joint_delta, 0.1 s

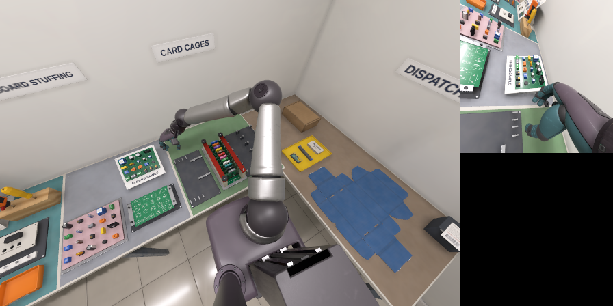R joints 22 64 61 92 -47 28 -21, 557 255 154, -1 0 -100, 40 92 -1, 47, tips 15 16 125, 24 77 125, 6 77 125, -10 40 66, -21 39 59. Torso joints 806. Base. Camera 9 130 823, 52 -19 -84, -34 -94 0

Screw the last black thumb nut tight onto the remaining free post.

R388533448333490518586501t500500500i500500500m500501500r500500500l500500500 T501 B500500500
